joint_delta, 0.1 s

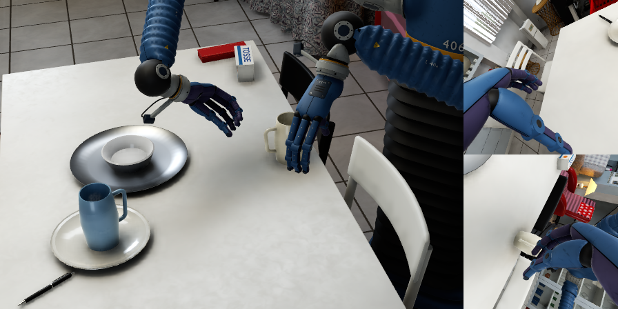R joints -41 125 29 96 -24 95 -19, 607 -387 867, -8 78 -63, -97 -21 -14, 30, tips 15 19 145, 23 64 142, 6 64 142, -11 65 137. L joints 99 18 -71 96 56 -98 69, 781 -78 1015, 0 0 -100, -100 0 0, 116, tips 15 27 139, 23 -111 142, 6 -111 142, -10 -112 137. Torso joints 230. Camera 1933 496 1894, -68 -45 -57, -53 85 -4

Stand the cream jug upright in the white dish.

R499523504516460540458501t500500500i500501501
